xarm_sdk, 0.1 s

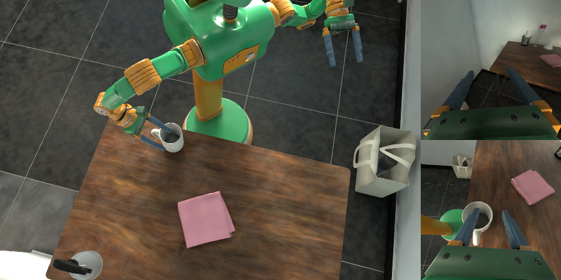R 206 -337 872, 52 48 -71, 67 -74 -1, 54. L 317 271 1006, 88 -32 -34, -33 -94 5, 80. Camera 625 -399 1883, -31 18 -93, 51 86 -1
right.set_servo_cartesian([205.6, -337.1, 872.3, -179.4, -44.7, 41.7])
right.set_gripper_position(572)
left.set_servo_cartesian([317.2, 271.0, 1006.1, 171.9, -70.0, -11.5])
left.set_gripper_position(850)

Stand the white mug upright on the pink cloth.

right.set_servo_cartesian([209.9, -335.1, 850.2, -179.4, -44.7, 41.7])
left.set_servo_cartesian([317.2, 270.5, 1006.2, 172.0, -70.0, -11.6])
